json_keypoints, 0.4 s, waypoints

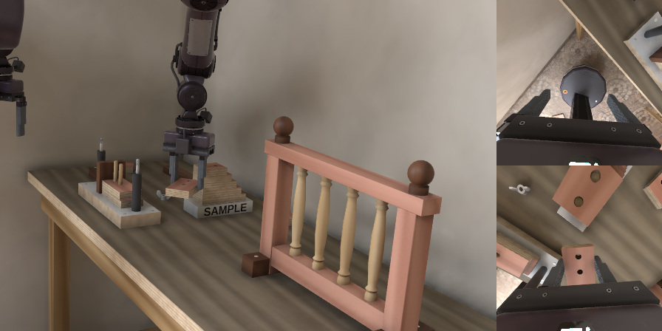R 442 -307 102, 0 0 -100, 29 -96 0, 55. L 271 144 179, 0 0 -100, 24 -97 0, 110. Base. Camera -808 -1242 540, 83 51 -24, 54 -84 7
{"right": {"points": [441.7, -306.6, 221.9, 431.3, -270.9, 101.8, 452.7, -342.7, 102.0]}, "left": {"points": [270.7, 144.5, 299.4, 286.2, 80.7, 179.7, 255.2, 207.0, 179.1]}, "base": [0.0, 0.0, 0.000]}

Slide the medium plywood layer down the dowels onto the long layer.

{"right": {"points": [447.9, -201.0, 267.4, 419.4, -184.3, 147.5, 475.4, -217.4, 147.3]}, "left": {"points": [271.3, 144.4, 299.2, 286.9, 80.8, 179.5, 255.9, 207.0, 178.9]}, "base": [0.1, 0.1, 0.000]}
